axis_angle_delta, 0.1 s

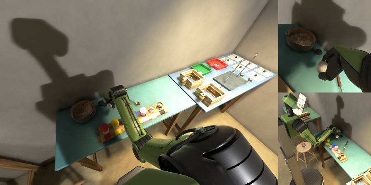R 577 -84 96, -1 3 -100, 98 18 -1, 38, tips 15 18 124, 25 71 125, 6 72 125, -10 42 56. Base. Head -30 49. Camera 119 -38 701, 57 -33 -75, -50 -87 0

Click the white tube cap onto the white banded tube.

position: -2.7 -3.9 2.3; rotation: -0.02 -0.40 -0.91 6.9; gripper: 2.3; thumb: 0.2 2.3 -0.5; index: -0.2 -1.2 -0.3; middle: 0.0 -1.1 -0.3; ring: 0.0 -0.1 0.0
base: 0.0 0.0 0.0
head: 0.1 0.0
